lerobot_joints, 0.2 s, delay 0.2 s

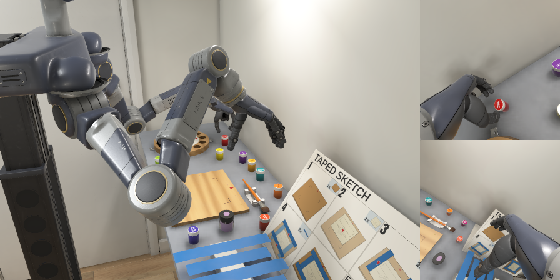R joints 58 76 -55 112 61 -101 38, 474 -256 304, 0 0 -100, 100 -1 0, 96, tips 15 -12 123, 21 106 124, 4 106 125, -13 107 122, -28 104 102. L joints 50 39 -43 81 23 -72 3, 579 375 78, 0 4 -100, -99 -14 -1, 43, tips 15 -18 124, 24 -76 125, 6 -76 125, -10 -40 66, -22 -39 60. Torso joints 613. Base. Camera 188 -998 673, 21 89 -41, 97 -24 -2
{"right_j1.pos": 58.0, "right_j2.pos": 75.6, "right_j3.pos": -54.5, "right_j4.pos": 112.4, "right_j5.pos": 60.9, "right_j6.pos": -100.6, "right_j7.pos": 37.9, "right_grip.pos": 100, "right_thumb_x.pos": 15.0, "right_thumb_y.pos": -12.1, "right_thumb_z.pos": 123.1, "right_index_x.pos": 21.1, "right_index_y.pos": 105.7, "right_index_z.pos": 124.2, "right_middle_x.pos": 4.0, "right_middle_y.pos": 106.3, "right_middle_z.pos": 125.3, "right_ring_x.pos": -12.5, "right_ring_y.pos": 106.7, "right_ring_z.pos": 121.6, "right_little_x.pos": -28.2, "right_little_y.pos": 104.4, "right_little_z.pos": 102.2, "left_j1.pos": 49.7, "left_j2.pos": 38.9, "left_j3.pos": -42.9, "left_j4.pos": 80.8, "left_j5.pos": 22.7, "left_j6.pos": -71.9, "left_j7.pos": 2.8, "left_grip.pos": 44, "left_thumb_x.pos": 15.4, "left_thumb_y.pos": -17.9, "left_thumb_z.pos": 124.4, "left_index_x.pos": 23.7, "left_index_y.pos": -75.7, "left_index_z.pos": 125.3, "left_middle_x.pos": 6.3, "left_middle_y.pos": -75.5, "left_middle_z.pos": 124.8, "left_ring_x.pos": -9.6, "left_ring_y.pos": -40.1, "left_ring_z.pos": 66.1, "left_little_x.pos": -21.6, "left_little_y.pos": -38.7, "left_little_z.pos": 59.8, "t1.pos": 612.9, "forward.pos": 0.0, "left.pos": 0.0, "turn_left.pos": 0.0}

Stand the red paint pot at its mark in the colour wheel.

{"right_j1.pos": 58.0, "right_j2.pos": 75.6, "right_j3.pos": -54.5, "right_j4.pos": 112.4, "right_j5.pos": 60.9, "right_j6.pos": -100.6, "right_j7.pos": 37.9, "right_grip.pos": 100, "right_thumb_x.pos": 14.9, "right_thumb_y.pos": -12.0, "right_thumb_z.pos": 123.1, "right_index_x.pos": 21.1, "right_index_y.pos": 105.6, "right_index_z.pos": 124.3, "right_middle_x.pos": 3.9, "right_middle_y.pos": 106.3, "right_middle_z.pos": 125.3, "right_ring_x.pos": -12.6, "right_ring_y.pos": 106.7, "right_ring_z.pos": 121.6, "right_little_x.pos": -28.2, "right_little_y.pos": 104.3, "right_little_z.pos": 102.2, "left_j1.pos": 49.7, "left_j2.pos": 38.6, "left_j3.pos": -42.2, "left_j4.pos": 79.9, "left_j5.pos": 23.6, "left_j6.pos": -71.3, "left_j7.pos": 3.2, "left_grip.pos": 44, "left_thumb_x.pos": 15.4, "left_thumb_y.pos": -17.9, "left_thumb_z.pos": 124.4, "left_index_x.pos": 23.6, "left_index_y.pos": -75.8, "left_index_z.pos": 125.3, "left_middle_x.pos": 6.3, "left_middle_y.pos": -75.6, "left_middle_z.pos": 124.8, "left_ring_x.pos": -9.7, "left_ring_y.pos": -40.1, "left_ring_z.pos": 65.8, "left_little_x.pos": -21.5, "left_little_y.pos": -38.6, "left_little_z.pos": 59.8, "t1.pos": 612.9, "forward.pos": 0.0, "left.pos": 0.3, "turn_left.pos": 0.0}
